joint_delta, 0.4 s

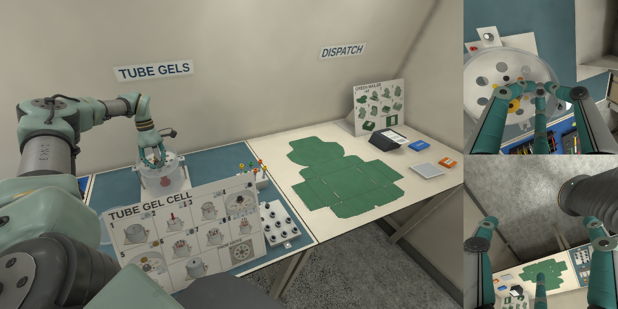R joints 6 115 19 106 -106 132 65, 309 -460 1345, 0 0 -100, 0 100 0, 142, tips 0 -82 147, 71 41 147, -71 41 147. L joints 100 72 -122 61 -95 101 -156, 399 587 1030, -16 -25 -96, -29 -91 28, 16, tips 0 15 147, 15 -9 146, -14 -9 146. Torso joints 505. Base. Head 33 40. Camera 96 47 1549, 64 41 -65, 54 -84 0

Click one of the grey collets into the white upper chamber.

L480494505488514484498485t500491496i489507494m509505495 B500500500
